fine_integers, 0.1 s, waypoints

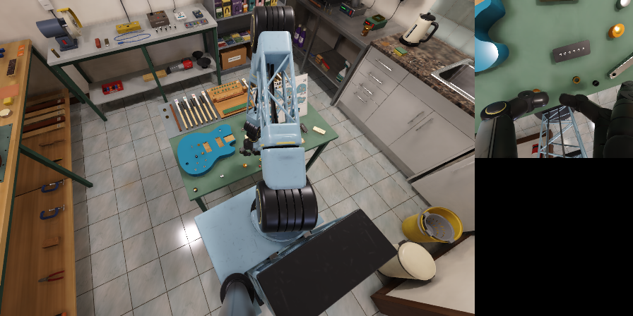R 489 -202 81, -2 -3 -100, -46 -89 3, 17, tips 0 -21 158, 30 122 159, 0 19 160, -30 125 157. Camera -2 171 1118, 43 -23 -87, -48 -88 0
48918,-20242,8142,30200,-7438,-193,1681,0,-2080,15810,3034,12225,15922,0,1931,15999,-3034,12463,15665

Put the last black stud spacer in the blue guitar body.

47047,-23556,7526,29087,-11018,-227,1682,0,-2098,15805,3034,12489,15671,0,1942,15991,-3034,12345,15754
